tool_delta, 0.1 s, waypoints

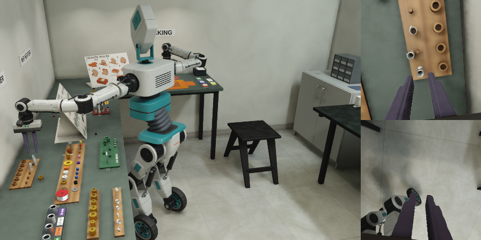R -99 716 2504, 2 100 -8, 97 0 23, 19. L -780 826 1503, 0 100 0, -97 0 -22, 28. Base. Camera 899, 0 39 92, 100 -1 0

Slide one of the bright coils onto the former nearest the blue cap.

R500500500500500500500 L500499504500500500500 B500500500
